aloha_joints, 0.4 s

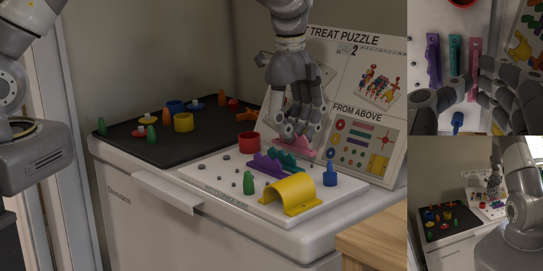R joints 34 35 -19 94 -3 63 -54, 452 -429 91, 0 1 -100, 93 -36 -1, 3, tips 0 -14 176, 30 12 178, 0 12 178, -30 12 178. Torso joints 743. Base. Camera -755 -1031 591, 77 53 -35, 54 -84 -9
[0.590, 0.616, -0.329, 1.637, -0.058, 1.099, -0.937, 0.02, 0.000, -0.014, 0.176, 0.030, 0.012, 0.178, 0.000, 0.012, 0.178, -0.030, 0.012, 0.178, 0.743, 0.000, 0.000, 0.000]

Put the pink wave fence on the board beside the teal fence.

[0.595, 0.633, -0.322, 1.652, -0.034, 1.048, -0.929, 0.00, 0.000, -0.011, 0.175, 0.030, 0.010, 0.178, 0.000, 0.010, 0.177, -0.030, 0.010, 0.178, 0.743, 0.000, 0.000, 0.000]
